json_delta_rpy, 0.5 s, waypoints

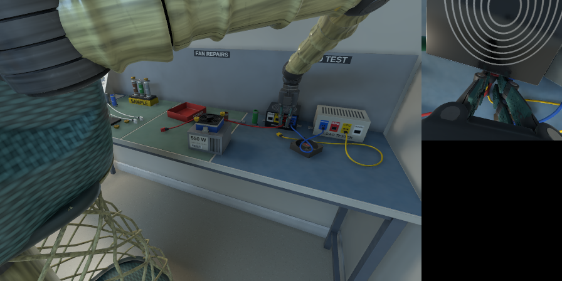R 866 -286 909, -1 0 -100, 24 -97 0, 17. Base. Camera -29 -564 1318, 67 54 -50, 62 -78 -2

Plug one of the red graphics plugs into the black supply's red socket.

{"arm": {"position": {"x": 9.1, "y": 2.4, "z": 0.3}, "rotation": {"roll": 0.1, "pitch": -0.5, "yaw": 0.1}, "grip": 0.08}, "base": {"forward": -0.1, "left": 0.0, "turn_left": 0.0}}
